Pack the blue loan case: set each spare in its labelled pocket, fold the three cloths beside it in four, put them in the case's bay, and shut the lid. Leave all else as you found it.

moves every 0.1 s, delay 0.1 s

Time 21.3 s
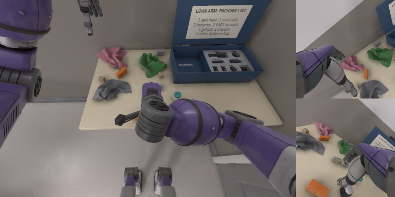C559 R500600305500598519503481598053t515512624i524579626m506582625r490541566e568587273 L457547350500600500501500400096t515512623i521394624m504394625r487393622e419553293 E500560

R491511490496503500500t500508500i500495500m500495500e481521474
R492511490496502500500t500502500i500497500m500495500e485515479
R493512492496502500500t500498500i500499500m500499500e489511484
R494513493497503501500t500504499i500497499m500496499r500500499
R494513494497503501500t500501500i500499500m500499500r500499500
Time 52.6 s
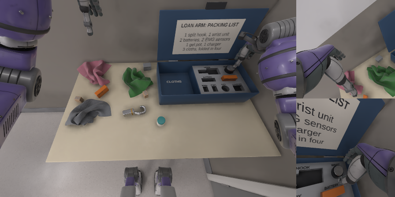C559 R612597361500600500556500583050t515514624i523579625m506579625r490540566e600571269 L457546350500600500501500400096t515512623i521394624m504394625r487393622e419553293 E500560

R493499497500499500500t500504500i500496500m500496500
R485499493500497500500t500505500i500495500m500495500
R478499489500495500500i500495500m500495500
R473498486500494500500t500501500i500499500m500499500
R468497484500493500500t500506499i500497499m500497499r500500499
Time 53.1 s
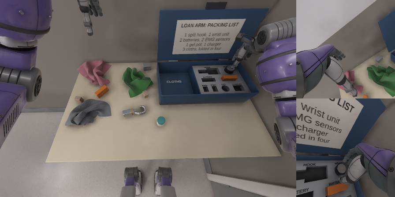C559 R605596358500600500552500586041t516518624i523574625m506575625r490540566e600573265 L457546350500600500501500400096t515512623i521394624m504394625r487393622e419553293 E500560

R466498483500493500500t499501500i500499500m500499500r500500501
R464499482500493500500t500504500i500498500m500498500r500500499
R465499483499492500500t500509498i500495499m500495499r500500497
R465499483499492500500t500499500i500501500m500500501r500500499
R465499483500492501500t500497500m500501500r500500501
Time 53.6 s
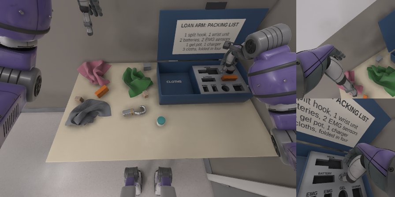C559 R586595348501600500539500592030t515525623i523570624m506571624r490540564e599578260 L457546350500600500501500400096t515512623i521394624m504394625r487393622e419553293 E500560

R465500483500493501500i500503501m500503501
R466500484499493500500
R464500484499492500500e496504499
R465499484500492500500
R465500484500492501500
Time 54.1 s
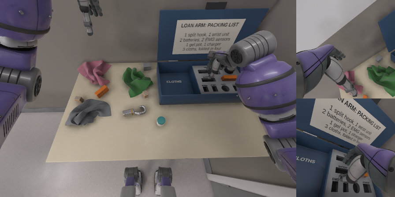C559 R568595339501600500526500596038t515520624i523573625m506573626r490540566e596581258 L457546350500600500501500400096t515512623i521394624m504394625r487393622e419553293 E500560

R464500484500492501500
R464501484499493500500
R464501484499493500500
R464501484500493500500
R464501484500493500500
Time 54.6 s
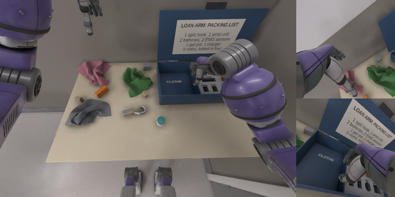C559 R549595330501600500513500599038t515520624i523573625m506573626r490540566e590585259 L457547350500600500501500400096t515512623i521394624m504394625r487393622e419553293 E500560

R464502485500494500500
R464503485500494500500
R463504484500493501500
R464505484499493501500
R464505485499493500500
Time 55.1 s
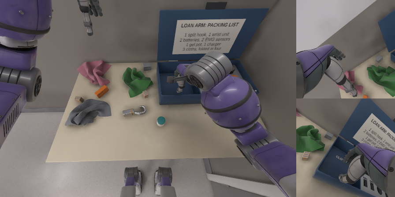C559 R529597322500600501501499600038t515520624i523573625m506573626r490540566e580590261 L457547350500600500501500400096t515512623i521394624m504394625r487393622e419553293 E500560

R464506486500494500500
R464507486500494500500
R464507485500493500500e482505503
R465507486500493500500e482504504
R466508487500494501500e481505502
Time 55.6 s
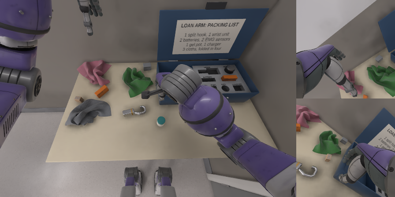C559 R510600314501600500489500599038t515520624i523573625m506573626r490540566e569593263 L457546350500600500501500400096t515512623i521394624m504394625r487393622e419553293 E500560

R465509488500494501500e478505501
R465510489500495500500e477504500
R462513489500496500500e475504499
R462517490500497500500
R466521491500497500500
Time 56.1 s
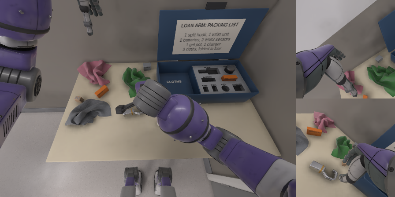C559 R491606308501600500480500598038t515520624i523573625m506573626r490540566e556596262 L457546350500600500501500400096t515512623i521394624m504394625r487393622e419553293 E500560

R471523492500497501500
R482526494
R491527497
R497525499500499500500
R499520500
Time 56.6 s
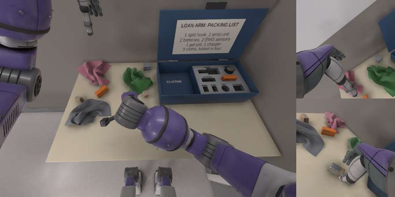C559 R480619305500600500477500597038t515520624i523573625m506573626r490540566e553598258 L457546350500600500501500400096t515512623i521394624m504394625r487393622e419553293 E500560

R500512500
hold
hold
hold
R500499500t500504500i500495500m500494500
hold
